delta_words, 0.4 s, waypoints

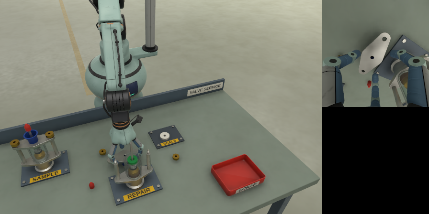R -136 705 621, 0 100 -2, 38 -1 -92, 78, tips 0 -47 147, 41 23 146, -40 23 146. Base. Camera 1566, 0 61 79, 100 0 0

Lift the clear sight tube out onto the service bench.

R right 7 up 106 near 15 tipaway 0 close 3t500501500i498500500m501499501
